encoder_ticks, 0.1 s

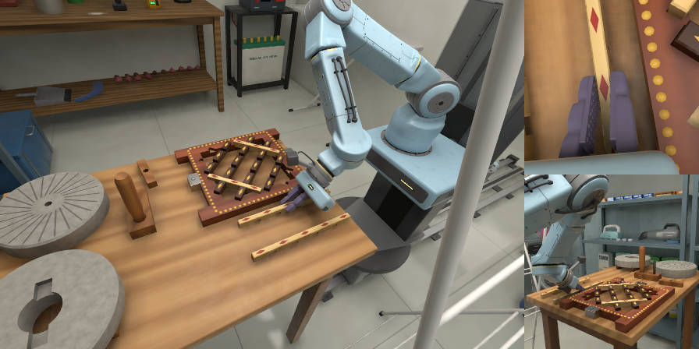R joints 30 60 57 128 -161 72 -77, 591 86 21, 76 -1 -66, -1 -100 0, 11. Torso joints 465. Base. Camera 854 411 492, -36 -63 -68, -89 45 6
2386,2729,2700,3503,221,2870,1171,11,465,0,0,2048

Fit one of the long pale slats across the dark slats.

2391,2713,2710,3505,240,2860,1168,0,465,0,0,2048
